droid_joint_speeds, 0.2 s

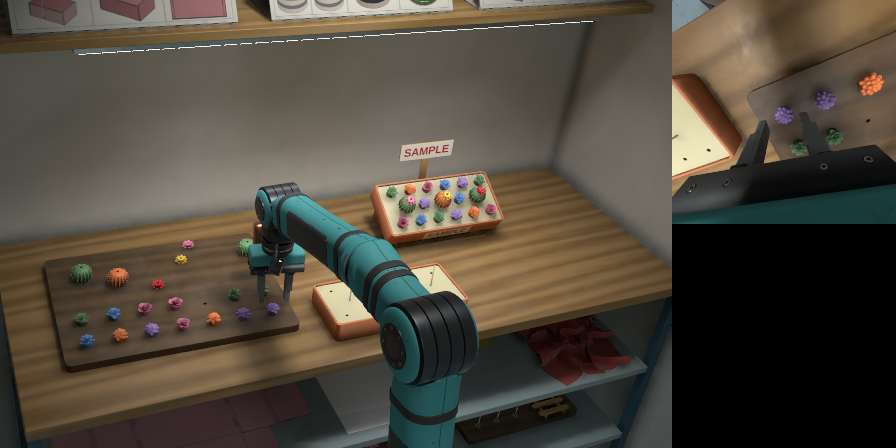R joints -13 3 102 0 75 12, 668 138 67, 0 0 -100, -1 100 0, 43. Base. Camera -756 440 1190, 81 -24 -54, -22 -97 10

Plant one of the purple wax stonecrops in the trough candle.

[0.00, 0.02, 0.03, 0.00, -0.05, 0.00, 0.61, 0.000, 0.000, 0.00]
